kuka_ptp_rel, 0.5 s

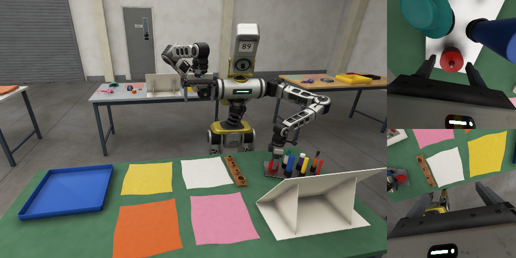R joints -17 137 36 92 -45 97 -153, 389 -299 434, 0 0 -100, 0 -100 0, 110. L joints 85 37 -108 109 79 -72 144, 390 129 51, 0 0 -100, 94 -35 0, 72. Torso joints 479. Base. Camera 1303 -429 738, -89 10 -44, 11 99 1

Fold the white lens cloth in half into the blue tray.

R: PTP_REL {A1 -0.02, A2 -0.14, A3 -0.09, A4 0.30, A5 -0.11, A6 -0.23, A7 0.09}
L: PTP_REL {A1 9.09, A2 2.24, A3 4.73, A4 4.55, A5 9.68, A6 -7.37, A7 -0.32}
SET_torso({t1 1.7})
